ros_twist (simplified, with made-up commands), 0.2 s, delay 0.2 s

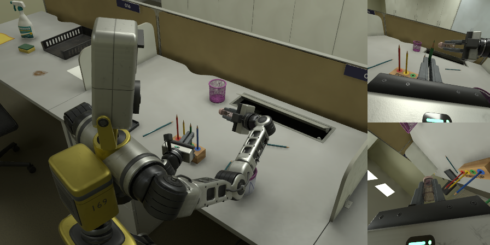R 589 91 203, 6 97 -25, -49 -19 -85, 21. L 399 98 189, 91 41 0, 41 -91 -1, 5. Base. Camera -295 -743 1053, 50 63 -59, 77 -64 -4

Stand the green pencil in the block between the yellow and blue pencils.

right_twist: {linear: {x: 0.000, y: 0.000, z: 0.000}, angular: {x: 0.00, y: 0.00, z: 0.00}}
right_gripper: {position: 0.012}
left_twist: {linear: {x: 0.112, y: 0.138, z: -0.005}, angular: {x: 0.00, y: 0.00, z: 0.00}}
left_gripper: {position: 0.000}
cmd_vel: {linear: {x: 0.000, y: 0.000}, angular: {z: 0.00}}
